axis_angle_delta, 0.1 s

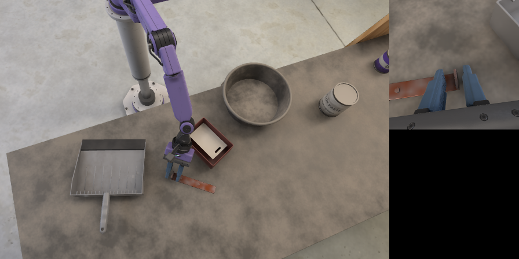R 725 -46 873, 52 -42 -74, -63 -78 0, 29. Camera 899 -91 1848, -30 18 -94, 36 93 6

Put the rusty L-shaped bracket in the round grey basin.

position: 0.0 0.0 0.0; gripper: 0.0
